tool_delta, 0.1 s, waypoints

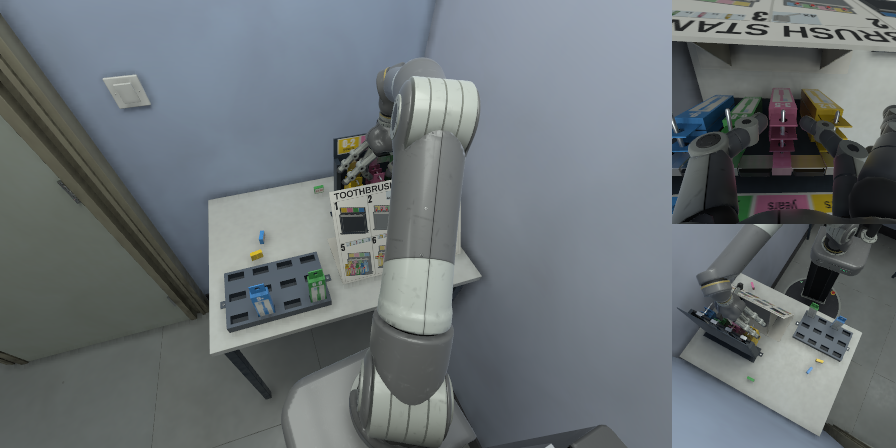R 141 597 740, -3 100 -2, -96 -3 -27, 44, tips 0 -35 176, 30 124 157, 0 32 178, -30 124 157. Base. Head -23 49. Camera 819, 0 75 66, 100 0 0

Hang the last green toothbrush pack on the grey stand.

R507502478499500499501t500500500i500499502m500499500r500500500 B500500501 E501500
